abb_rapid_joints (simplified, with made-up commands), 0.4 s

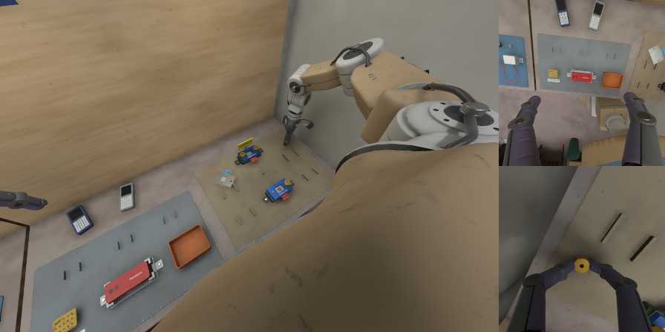R joints 83 57 -121 59 -55 15 -14, 370 -568 16, 0 0 -100, -36 93 0, 18, tips 0 -18 145, 0 17 145. L joints 138 22 -108 101 -84 42 -106, 358 198 373, 0 0 -100, 0 -100 0, 126, tips 0 75 146, 0 -74 147. Torso joints 570. Base. Head -42 54. Camera 72 -51 606, 43 -39 -82, -67 -75 0
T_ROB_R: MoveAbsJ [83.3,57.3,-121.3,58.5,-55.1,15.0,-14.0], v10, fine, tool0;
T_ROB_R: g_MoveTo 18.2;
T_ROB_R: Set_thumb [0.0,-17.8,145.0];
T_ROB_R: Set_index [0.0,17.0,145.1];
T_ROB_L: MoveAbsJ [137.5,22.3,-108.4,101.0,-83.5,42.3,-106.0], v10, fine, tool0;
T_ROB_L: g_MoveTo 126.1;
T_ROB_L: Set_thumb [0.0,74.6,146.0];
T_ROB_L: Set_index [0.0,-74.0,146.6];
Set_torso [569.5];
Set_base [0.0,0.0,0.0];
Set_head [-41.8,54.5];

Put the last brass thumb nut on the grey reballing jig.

T_ROB_R: MoveAbsJ [86.0,58.7,-121.2,60.8,-57.5,14.2,-14.6], v40, fine, tool0;
T_ROB_R: g_MoveTo 3.3;
T_ROB_R: Set_thumb [0.0,-9.9,142.5];
T_ROB_R: Set_index [0.0,3.0,140.1];
T_ROB_L: MoveAbsJ [137.6,22.3,-108.4,101.1,-83.5,42.3,-106.0], v10, fine, tool0;
Set_base [0.1,0.1,0.0];
Set_head [-41.7,54.5];
